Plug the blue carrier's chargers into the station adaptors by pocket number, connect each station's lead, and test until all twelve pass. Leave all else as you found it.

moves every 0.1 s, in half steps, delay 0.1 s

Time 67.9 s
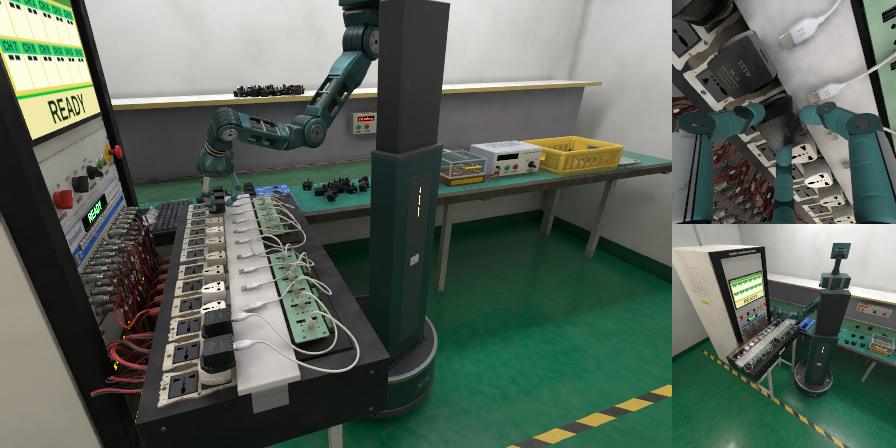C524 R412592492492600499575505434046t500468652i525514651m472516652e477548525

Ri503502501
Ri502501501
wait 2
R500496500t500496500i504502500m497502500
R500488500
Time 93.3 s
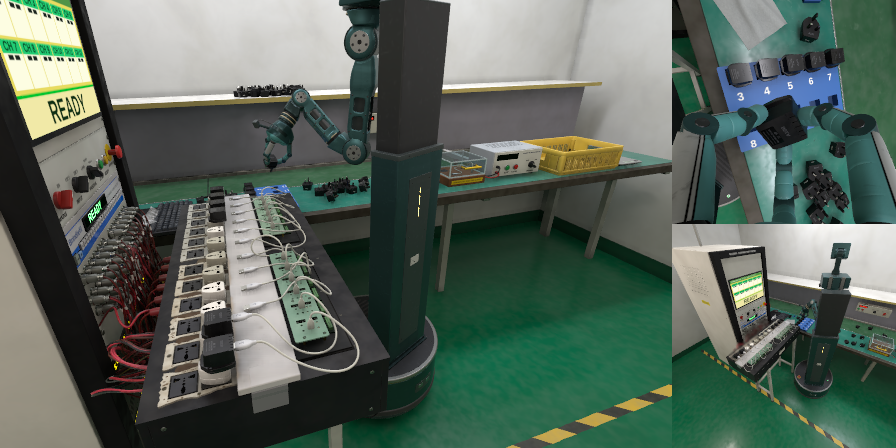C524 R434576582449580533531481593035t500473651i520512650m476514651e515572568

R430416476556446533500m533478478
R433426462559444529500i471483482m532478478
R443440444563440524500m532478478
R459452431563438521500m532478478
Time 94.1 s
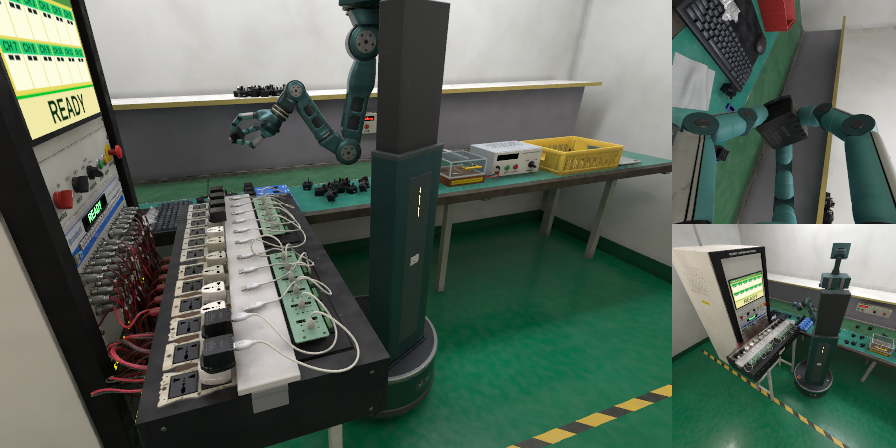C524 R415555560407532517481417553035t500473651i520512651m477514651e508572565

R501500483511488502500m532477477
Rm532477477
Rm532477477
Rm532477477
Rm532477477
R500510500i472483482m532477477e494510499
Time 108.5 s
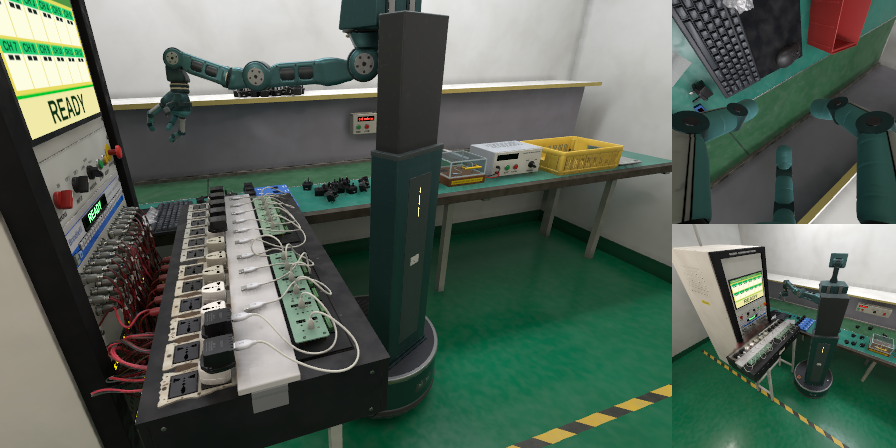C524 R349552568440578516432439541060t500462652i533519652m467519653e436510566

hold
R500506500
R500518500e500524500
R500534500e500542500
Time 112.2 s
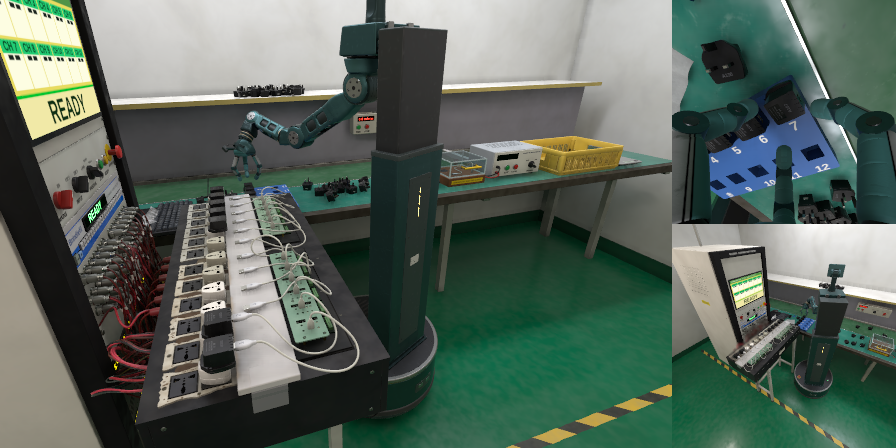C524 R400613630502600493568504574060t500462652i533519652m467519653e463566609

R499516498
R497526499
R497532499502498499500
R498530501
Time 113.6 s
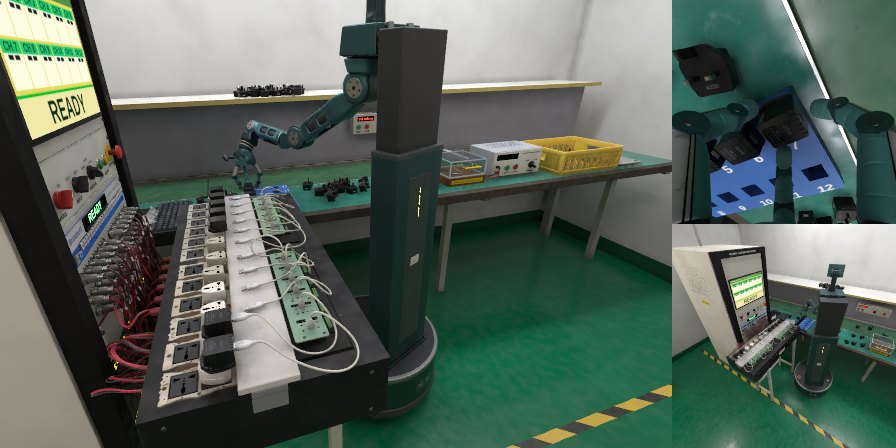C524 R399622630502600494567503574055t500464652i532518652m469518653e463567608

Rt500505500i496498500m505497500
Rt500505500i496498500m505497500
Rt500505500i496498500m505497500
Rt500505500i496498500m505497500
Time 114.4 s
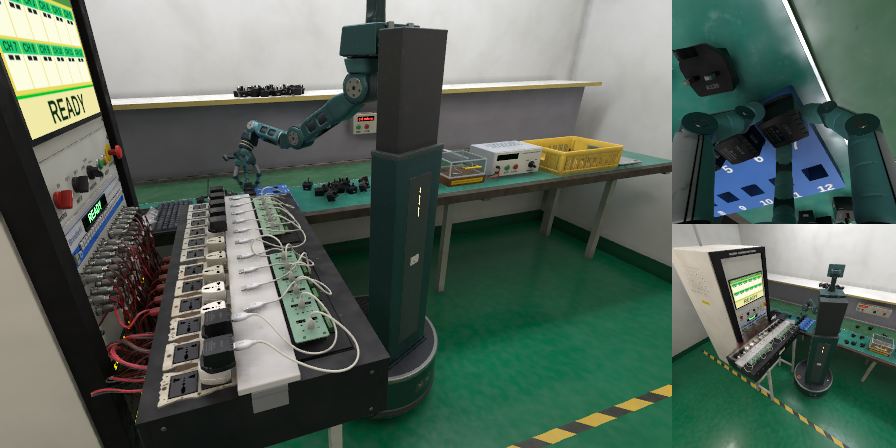C524 R399622630502600494567503574042t500469653i523513652m474515652e463567608

Rt500506498i494497498m507496498
Rt500518494i481489490m521488490
R500500500t500528487i469482479m533481480
Rt500529485i466481476m535480476
Ri468482478m534480477
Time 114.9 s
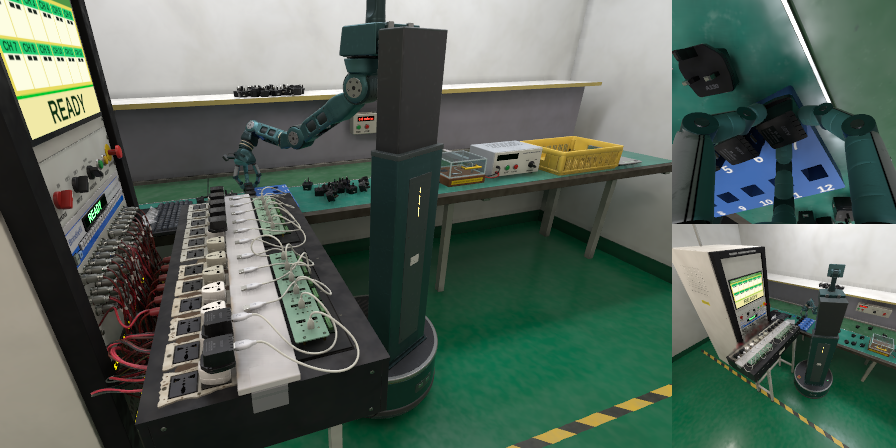C524 R399622630502600494567503574035t500472652i520511651m477513652e463567608

Rt500528486
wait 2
R500494500
R500488500
R500480500
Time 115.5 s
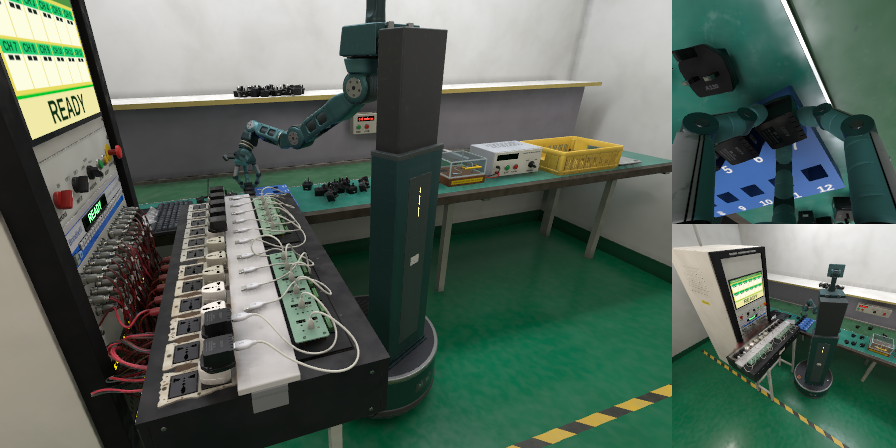C524 R399622631502600494567503574035t500473651i519511651m477513652e463567608

R500472500
R499458498
R496444498499496498500
R484426494501486494500
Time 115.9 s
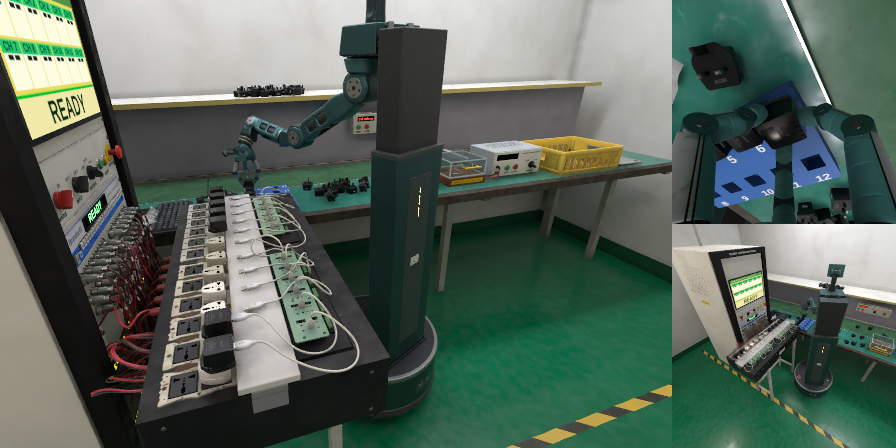C524 R399615630502600494567503574035t500473651i519511651m477513652e462565609

R468412487505476492500i470483480
R447404480512462497500
R430402471519452504500
R417406463527444513500
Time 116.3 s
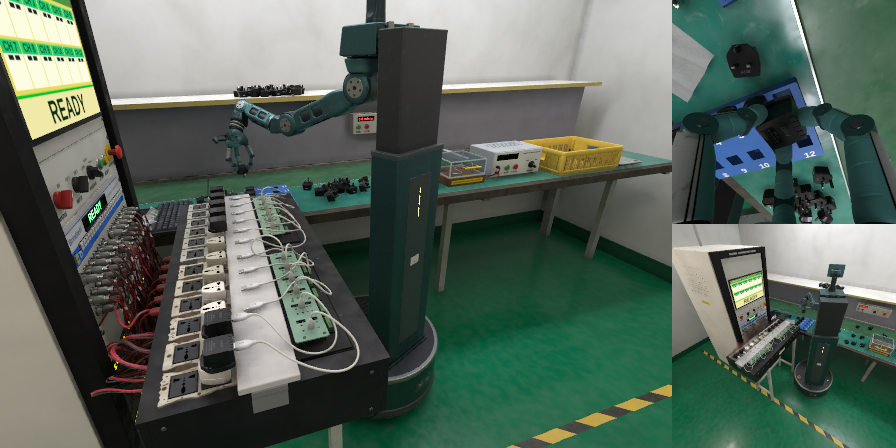C524 R391596628505600501549496587035t500473651i519511651m477513652e450545608

R414412455533440522500
R413420442533436526500
R414432429532432527500
R421446413532428525500
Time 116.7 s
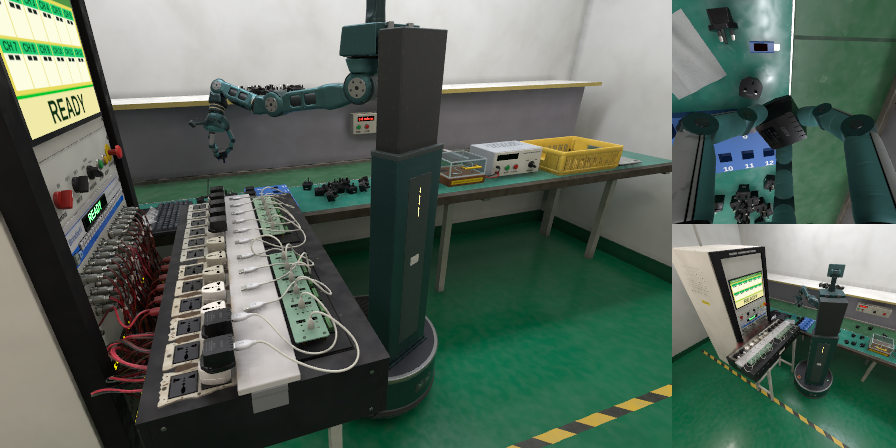C524 R372578617485596522509479597035t500473651i519511651m477513652e442531596

R428458401531428523500
R437472391529428519500
R446484382529426515500
R458494375526426512500
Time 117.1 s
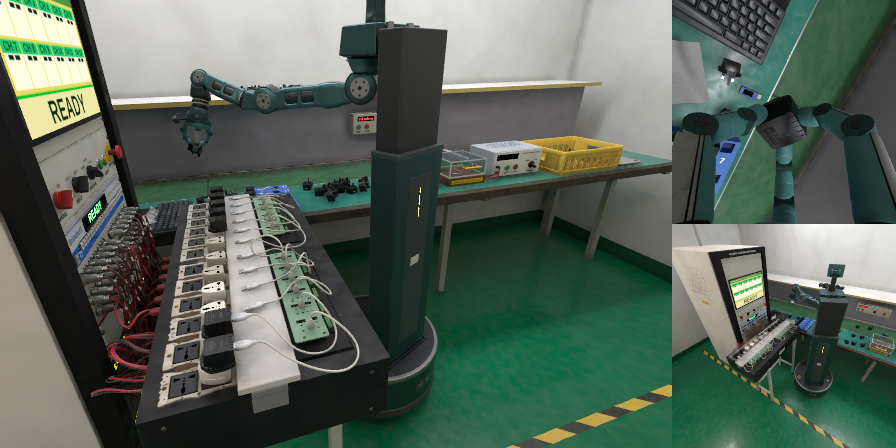C524 R356570596456586527464456582035t500473651i519511651m477513652e437529581

R467496374524428508500
R476500380521434508500
R484500394519442507500
R491500423512458504500
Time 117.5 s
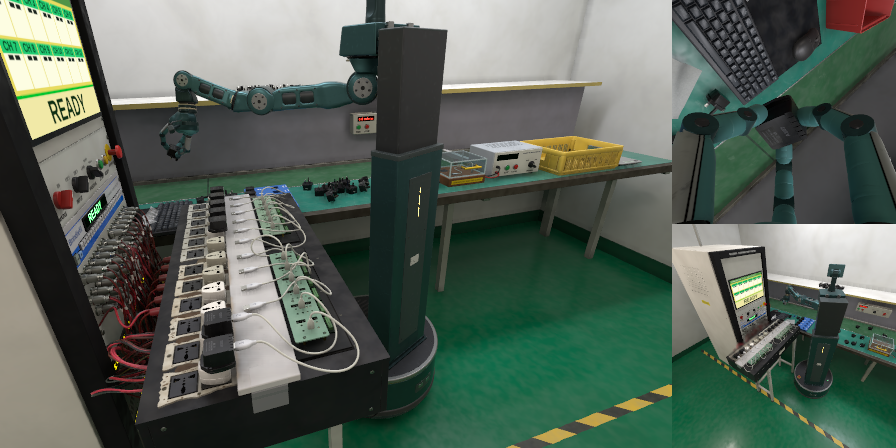C524 R349570570440579514434441546035t500473651i519511651m477513652e436529567

R495498451507474503500
R498498478504488502500
hold
hold
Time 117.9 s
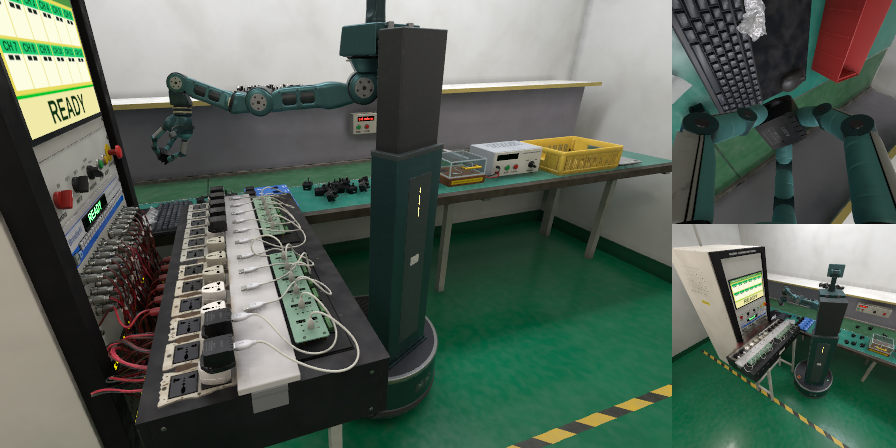C524 R348569560437577508428438531035t500473651i519511651m477513652e436529563

hold
hold
hold
R501500502i470484481m534480477
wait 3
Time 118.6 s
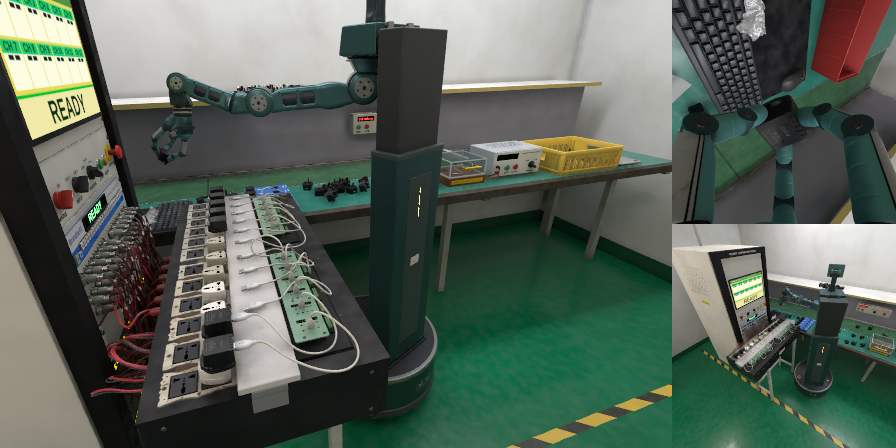C524 R348569561437577508428438532035t500473651i519511651m477513652e436529564

B497500497
B487500490
B473500480
R505496497 B459501469
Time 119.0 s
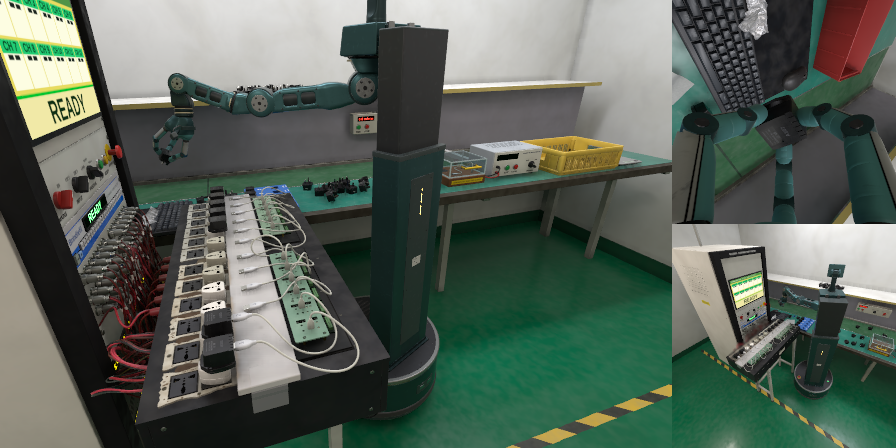C524 R351570562437577509429438534035t500473651i519511651m477513652e440529562

B449502460
R506494498 B442502455
Rt500528485i470484481m535480476 B438503454
Ri470484481 B439503454
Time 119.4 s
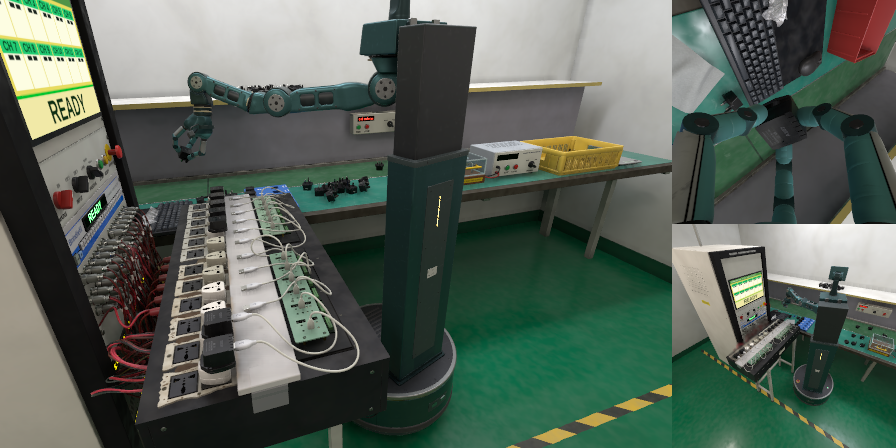C524 R370569566439577517434438542035t500473651i520511651m477513652e457529556

Ri470484481 B443502458
Ri470484481 B450502465
Ri470484482 B460501472
Ri470484482 B474501481
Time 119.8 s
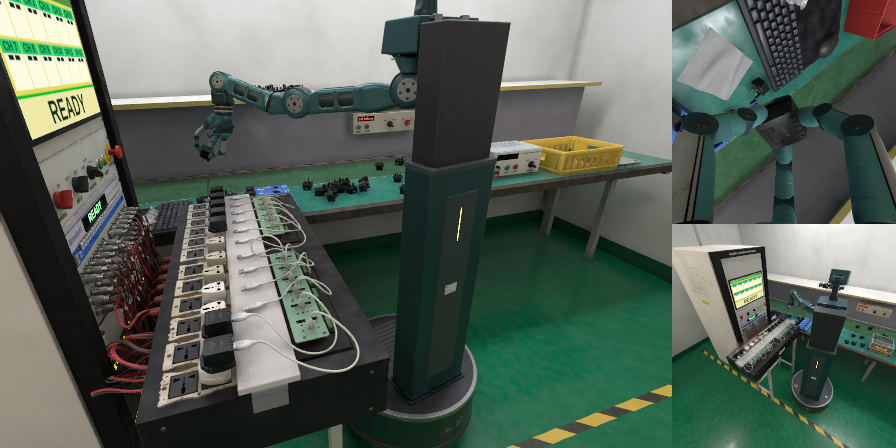C524 R386569567441577524439437549035t500473651i520511651m477513652e472529548

R496504500i470484482 B489500492
Ri470484481
R496504505i470484481
Ri470484481
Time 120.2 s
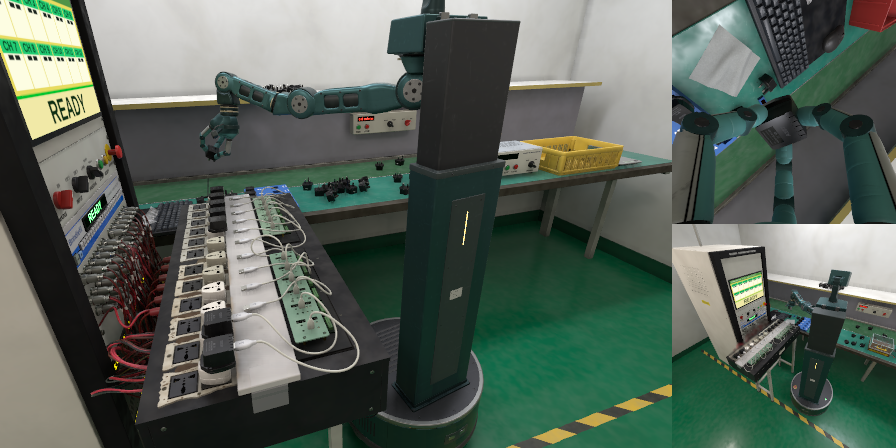C524 R388570568441577525440438550035t500473651i520511651m477513652e473529546

Ri470484481
R502496496500498500500i470485481
Ri470485481
Ri470485481
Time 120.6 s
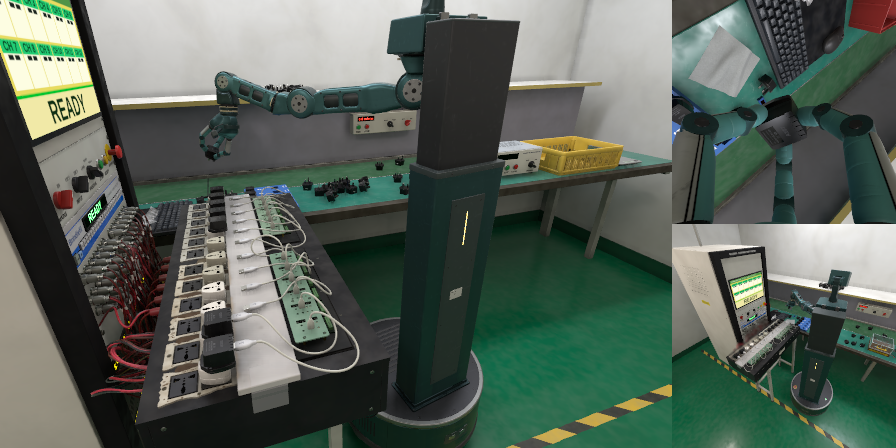C524 R388569567441577524439438549035t500473651i520511651m477513652e473529546

Ri470485481
Ri470485481
Ri470485481
R499500491502496499500i470485481
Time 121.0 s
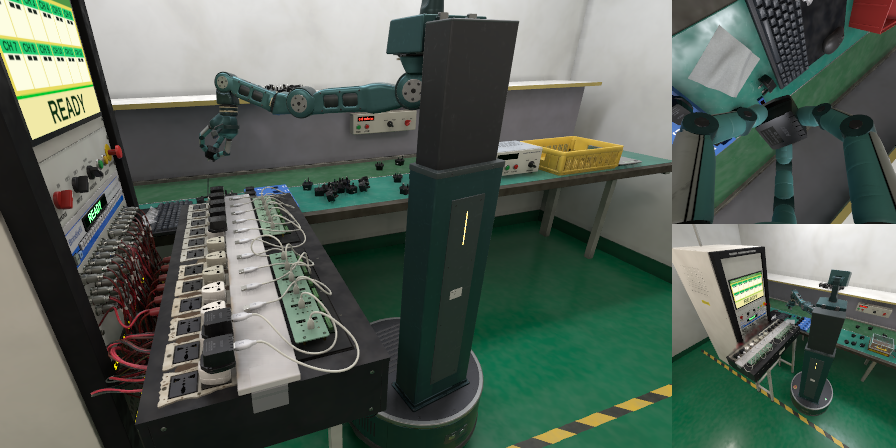C524 R388570567441577524439438549035t500473651i520511651m477513652e473529547

R495502477504488500500i470485481
R489502453507474500500i470485481
R483504418512458500500i470485481
R482506390516444499500i470485481
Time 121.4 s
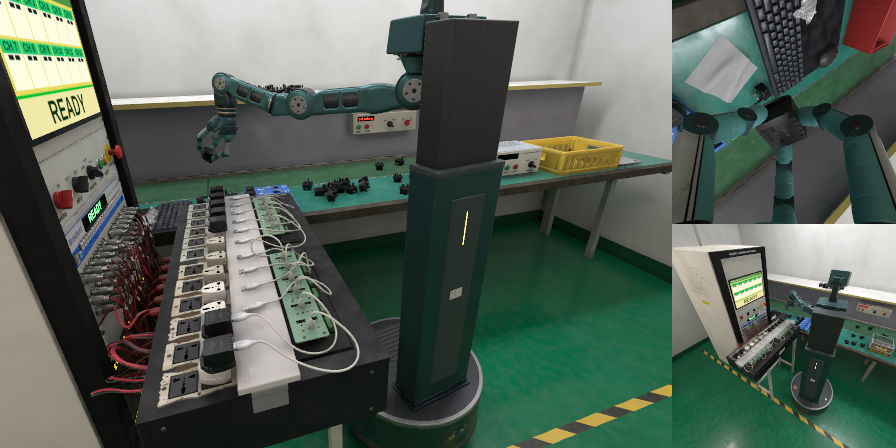C524 R385570558438576517431436534035t500473651i520511651m477513652e472530542

R485508372519436497500i470485481
R489506364522432498500i470485481
R497502362522430498500i470485481
R507504363521428496500i470485481
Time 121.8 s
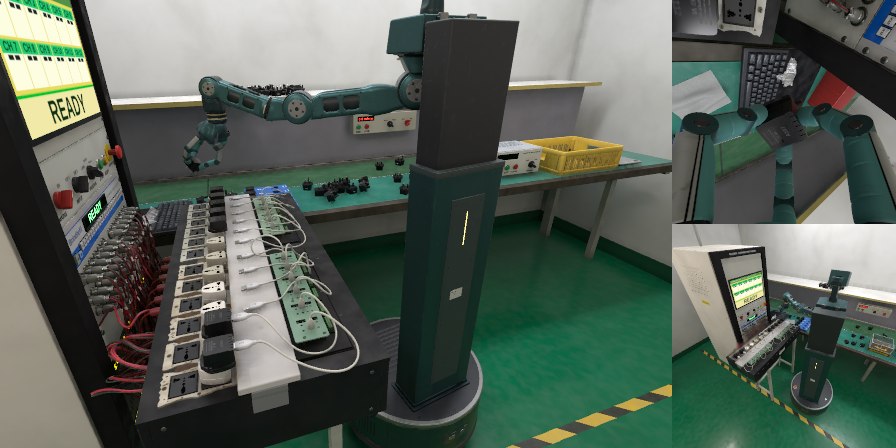C524 R383572529435576497425436487035t500473651i520511651m477513652e471531527

R514500365520428494500i470485481
R523500365520428494500i470485481
R533498365523428495500i470485481
R542500369525428494500i470485481
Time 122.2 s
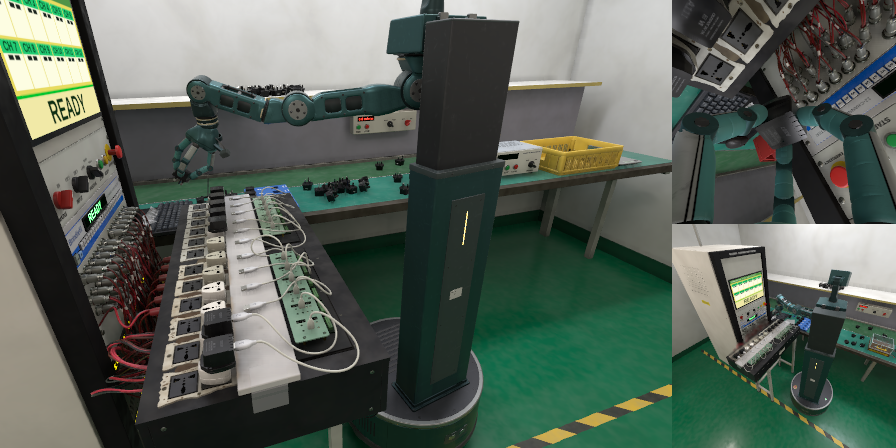C524 R388572499446581477442444441035t500473651i520511651m477513652e472530512

R550498373523426492500i470485481
R559498377525424491500i470485481
R568498380529422489500i470485481
R578502384530422488500i470485481m535480475
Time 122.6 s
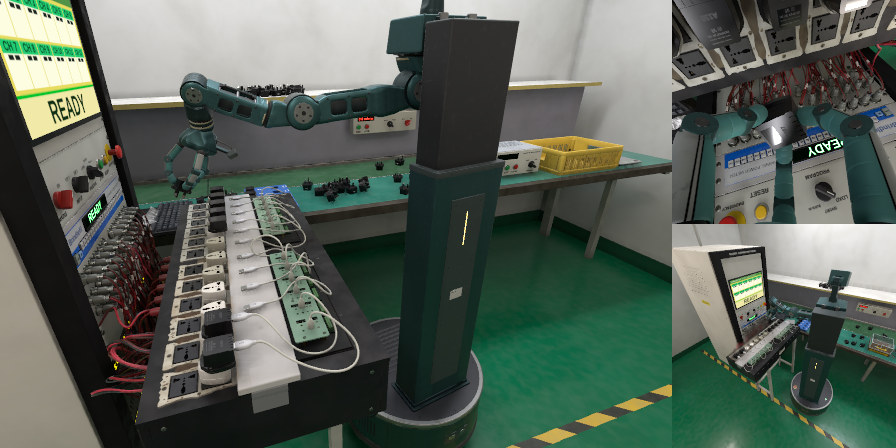C524 R400572473467589469481462410035t500473651i520511651m477513652e476530497

R588502392534420486500i470485481
R596510401537418484500i470485481
R602514411540416481500i470485481
R601522421539418487500i470485481
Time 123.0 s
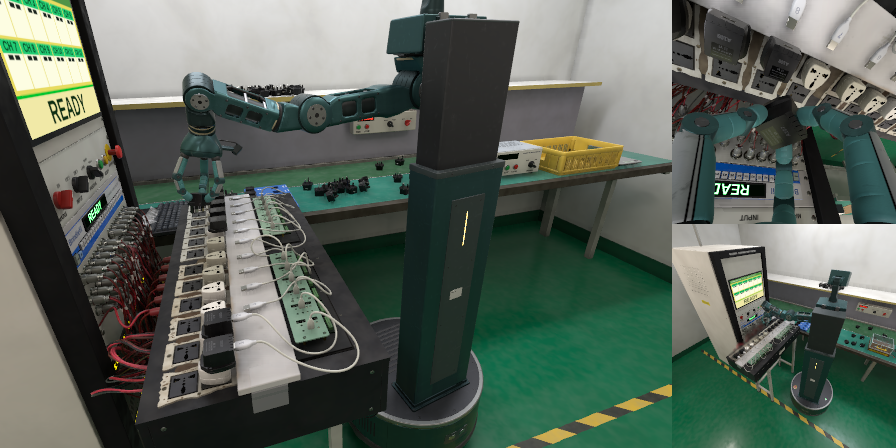C524 R421574452494598483535486408035t500473651i520511651m477513651e485530480

R587524432531426497500i470485481
R568522447522442505500i470486481
R541516464511462510500i470486481
R520510480501478509500i470486481
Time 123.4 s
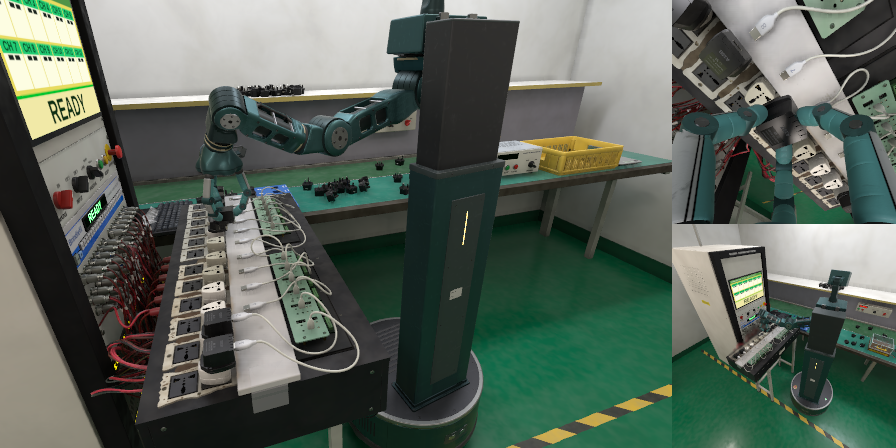C524 R435578440496600499571502430035t500473651i520511651m477513651e496544470

R507504493i470486481
Ri470486481
Ri470486481
R500500500i470486481
Ri470486481
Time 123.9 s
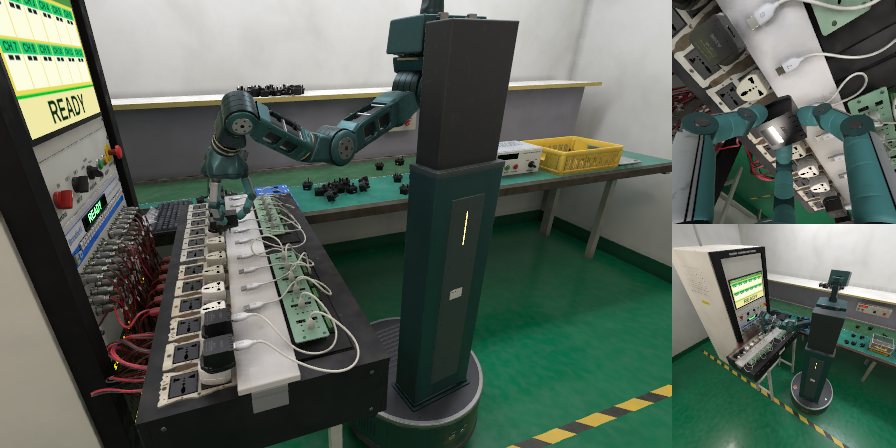C524 R436579439494600498574503433035t500473651i520511651m477513651e497547470

Ri470486481
R499500498i470486481
Ri470486481
Ri470486481
Ri470486481
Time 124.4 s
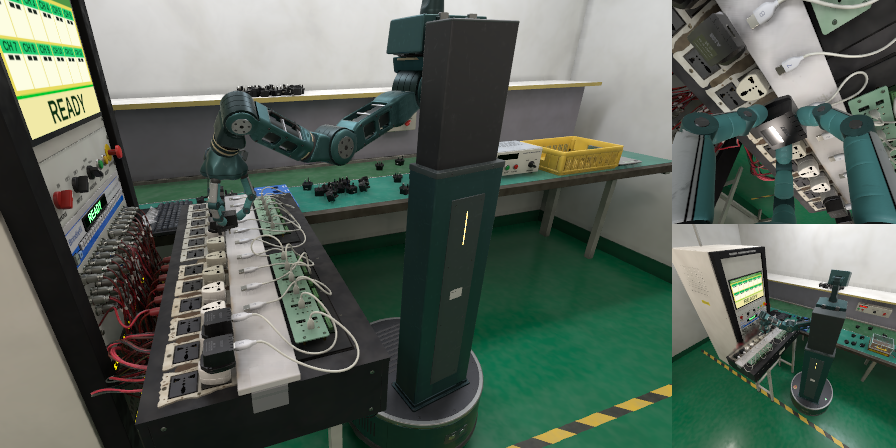C524 R436579439494600498574503433035t500473651i520511651m477513651e497547470

Ri470486481
R498500501i470486481
R493502504i470486481
R486506511501498502500i470486481
R474512519i470486481
R467516526i470486481
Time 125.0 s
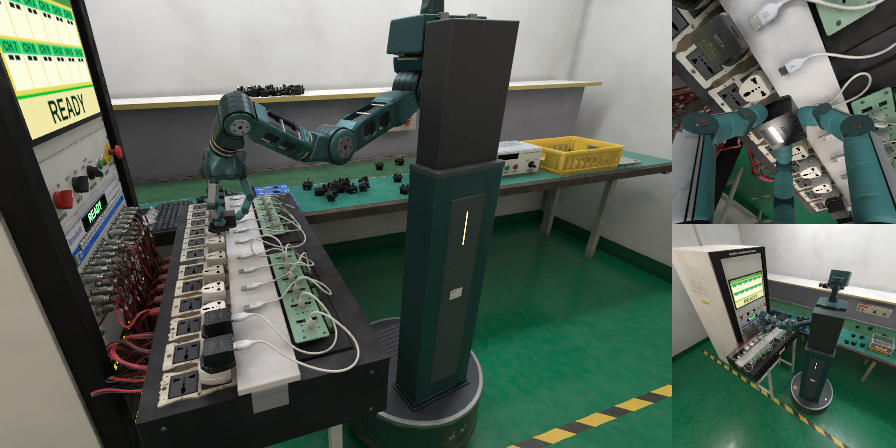C524 R434580440494600498574503433035t500473651i520511651m477513651e496547472

R466516524501500502500i470486481
R472518520i470486481
R484514512i470486481
R494510506i470486481
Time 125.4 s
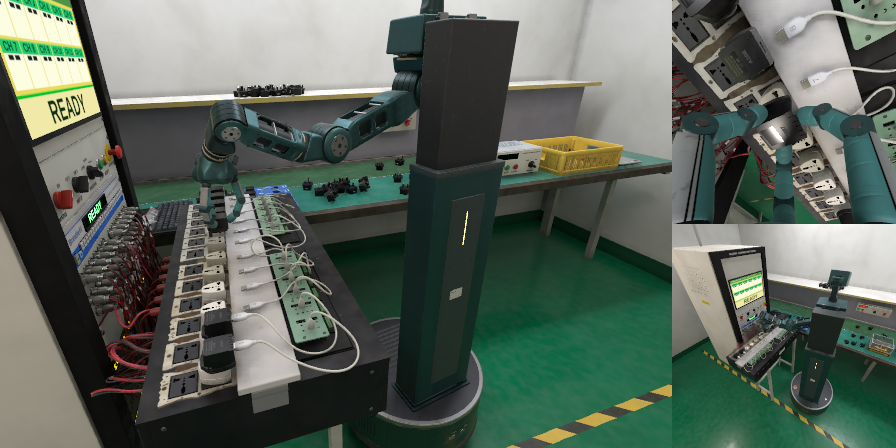C524 R427584445493600499574504433035t500473651i520511651m477513651e493546474

R500506500i470486481
Ri470486481
Ri470486481
Ri470486481
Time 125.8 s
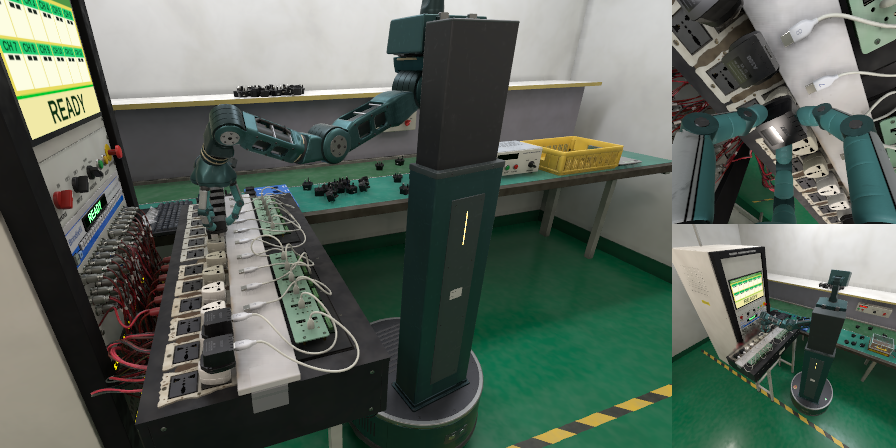C524 R427585445493600499574504433035t500473651i520511651m477513651e493547474

Ri470486481
R500500500500498500500i470486481
R500502500i470486481
R501504502i470486481
R501506502i470486481
R500510500i470487482
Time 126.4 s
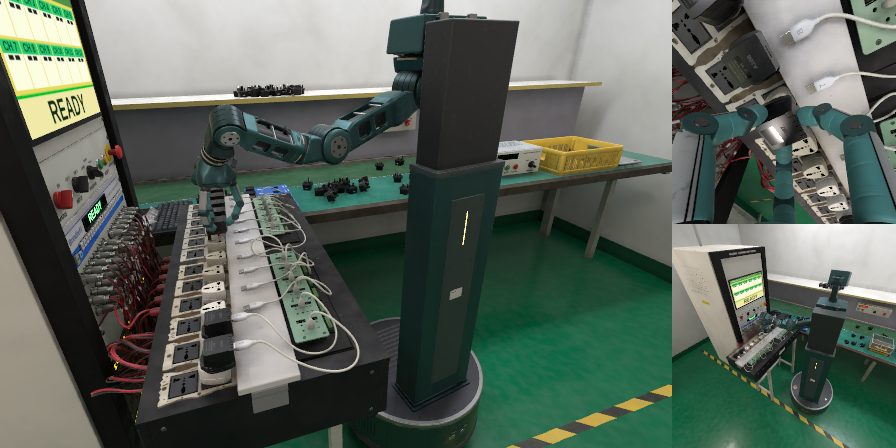C524 R427586445493600499575504434035t500473651i520511651m477513651e494548475

R502510499i470487482
R502510499i470487482
R501508502t500529485i470487481
R501506502i469487481
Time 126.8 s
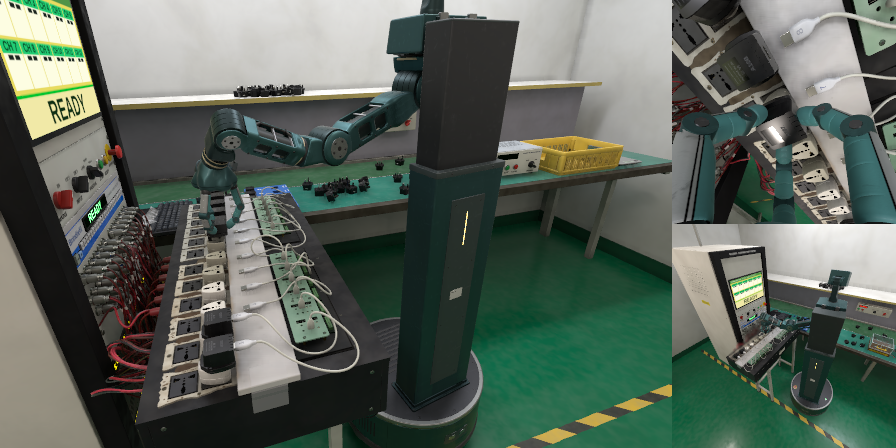C524 R427588445493600499575504434035t500473651i520511651m477513651e494548475

Ri469487481
Ri470487482
R500500500i470487482
Ri470487482
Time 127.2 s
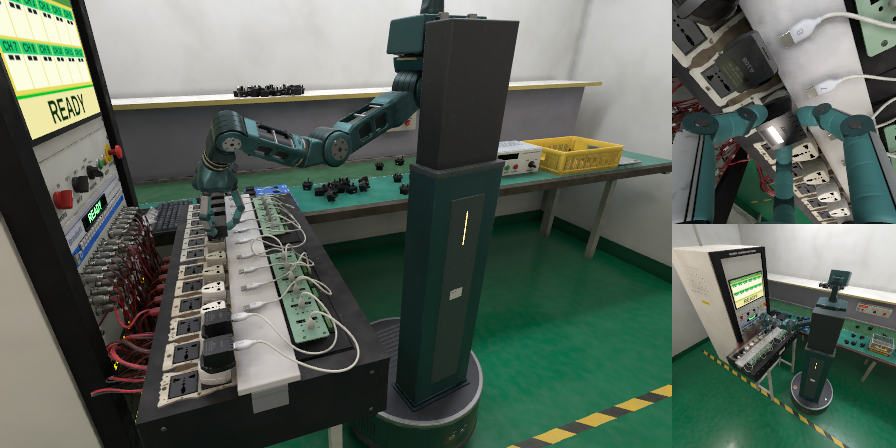C524 R427588445493600499575504434035t500473651i520511651m477513651e494549475

Ri470487482
R500506500i470487482
R500512500i470487482
R500518500i470487482
R500524500i470487482
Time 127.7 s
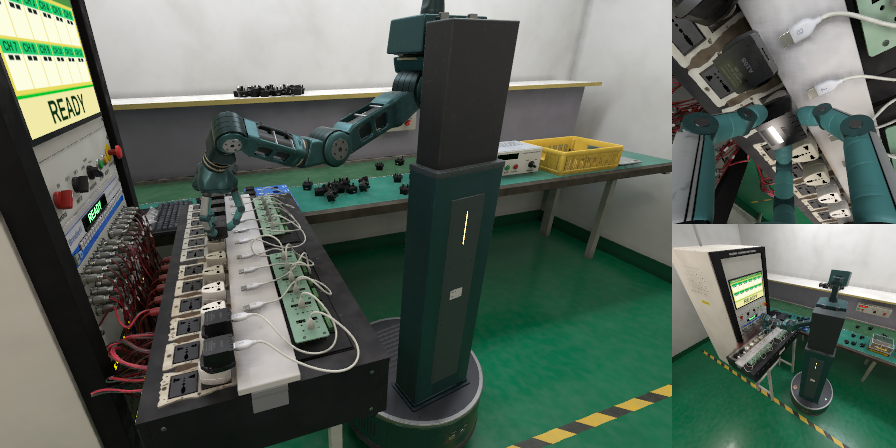C524 R427589445493600498575505434035t500473651i520511651m477513651e494549475

R500528500i470487482
R500530500i470487482
R500530500i470487482
R500528500i470487482
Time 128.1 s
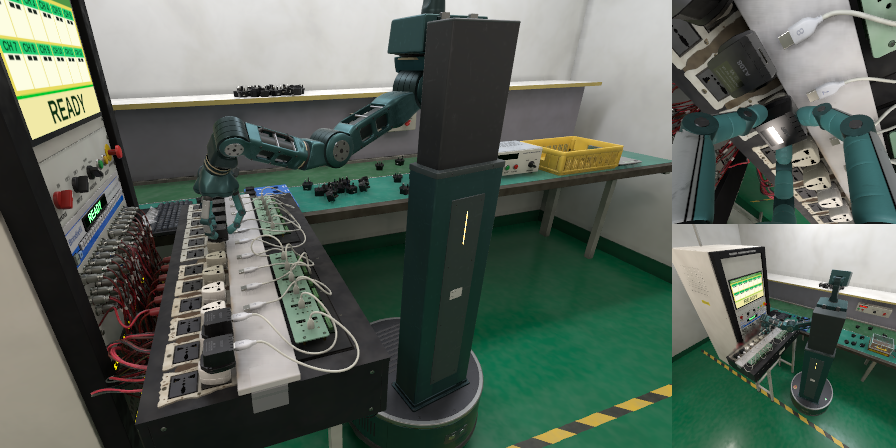C524 R427591445492600498575505434034t500473651i519511651m477513651e494550475

R499522498i470487482
R500514500i470487482
R500506500i470487483
R500498500i470487483
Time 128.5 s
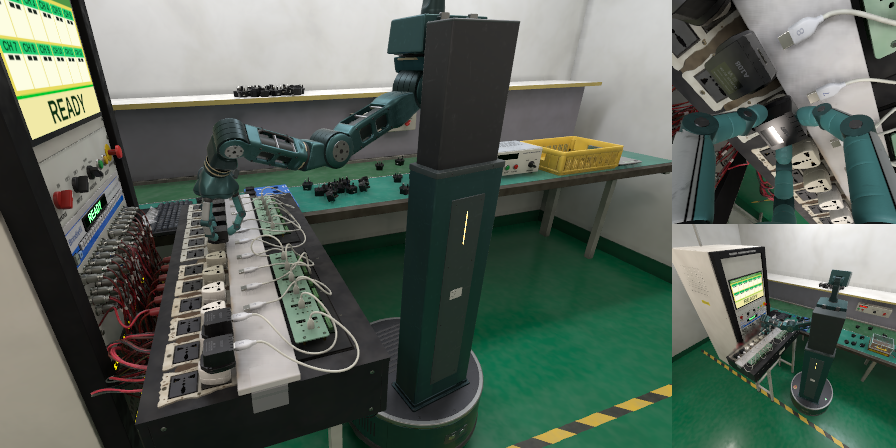C524 R427592445492600498575505434034t500473651i519511651m477513651e494550475

Ri470487482
R500498500i470487482
Ri470487482
Ri470487482
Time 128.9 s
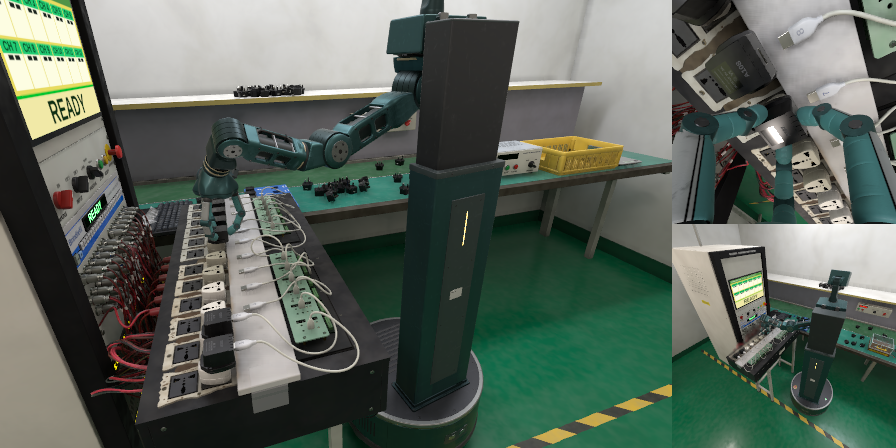C524 R427592445493600499575504434035t500472651i520511651m477513651e494550475

Rt500523489i475489487m529483482
Rt500509497i490496496m512493495
Rt500499500i500500501m500500501
Rt500499500i501500500m499500500
Rt500499500i501501500m499501500
Rt500499499i502501499m499501499
Rt500497499i503502499m497502499
Rt500497499i503502499
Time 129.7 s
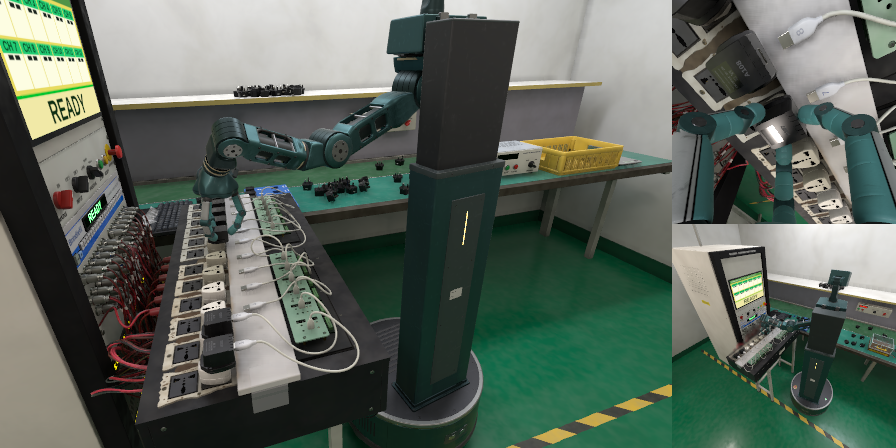C524 R427592445493600499575504434041t500469651i522513652m474515652e494550475

Ri502501500m498501500
Rt500499501i505503501m499501501
Rm499501501
Ri504503501
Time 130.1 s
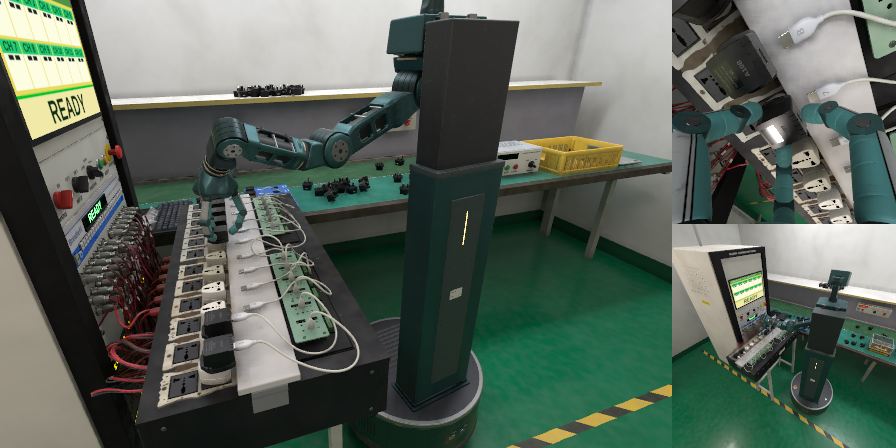C524 R427592445493600499575504434048t500466651i526515652m472516652e494550475

hold
hold
R500496500t500495500i504503500m496502500
R500488500
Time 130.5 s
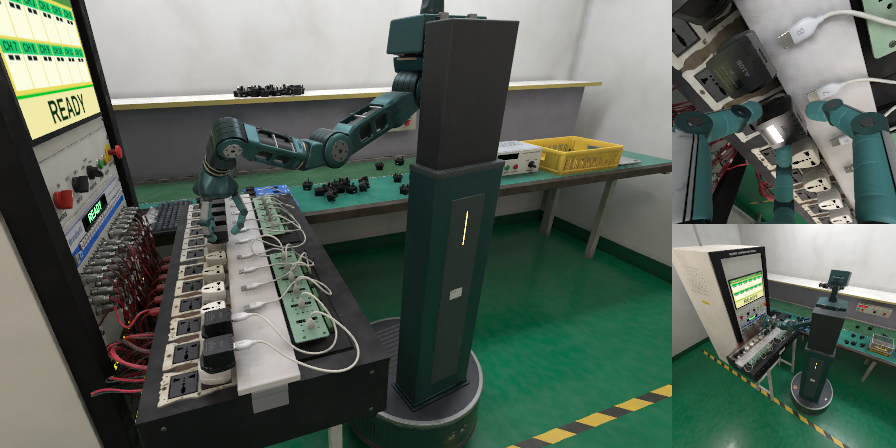C524 R427591445493600499575504434052t500466652i530517652m471517652e494550475

R501478502
R499468503499502498500
R492460510497514495500
R482454516490530492500
